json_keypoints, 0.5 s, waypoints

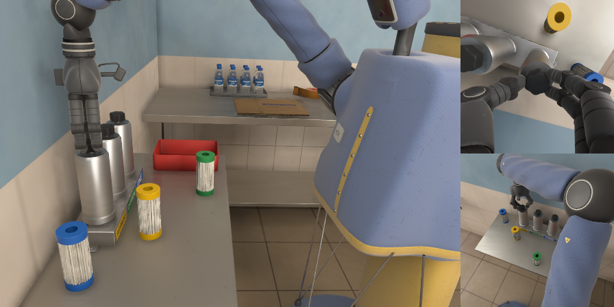R 787 78 237, 0 0 -100, -20 98 0, 29, tips 0 -29 176, 15 23 177, -15 23 177. Base. Camera 583 807 511, -13 -91 -39, -99 12 5
{"arm": {"points": [787.7, 78.4, 356.9, 792.2, 53.8, 237.0, 782.4, 102.3, 236.9], "thumb": [0.0, -28.8, 175.9], "index": [15.2, 23.2, 177.2], "middle": [-15.2, 23.2, 176.7]}, "base": [0.0, 0.0, 0.000]}

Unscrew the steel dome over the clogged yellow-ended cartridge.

{"arm": {"points": [787.3, 79.8, 358.2, 804.6, 74.8, 238.3, 771.0, 84.4, 238.1], "thumb": [0.0, -0.6, 164.8], "index": [15.2, 4.1, 170.7], "middle": [-15.2, 5.3, 170.5]}, "base": [-0.1, 0.1, 0.000]}
